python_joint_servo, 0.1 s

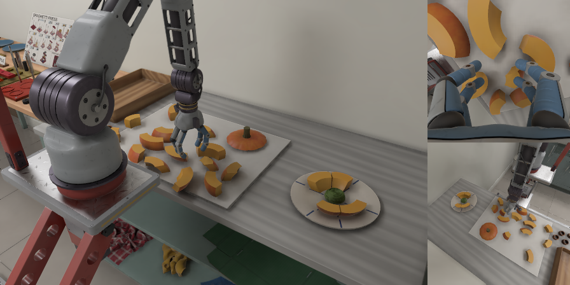R joints -3 45 129 0 7 24, 592 24 84, -2 0 -100, 94 -35 -1, 58, tips 18 -37 146, 18 37 147, -18 37 147, -18 -37 147. Torso joints 552. Base. Camera -193 -627 751, 69 49 -54, 57 -82 -2
arm.servo_j([-0.060, 0.782, 2.257, -0.005, 0.117, 0.424])
arm.gripper.move(0.058)
arm.move_thumb(0.018, -0.037, 0.146)
arm.move_index(0.018, 0.037, 0.147)
arm.move_middle(-0.018, 0.037, 0.147)
arm.move_ring(-0.018, -0.037, 0.147)
torso.move(0.552)
base.move(0.000, 0.000, 0.000)

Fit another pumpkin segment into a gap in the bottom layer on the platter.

arm.servo_j([-0.172, 0.801, 2.255, 0.031, 0.093, 0.349])
arm.gripper.move(0.059)
arm.move_middle(-0.018, 0.036, 0.147)
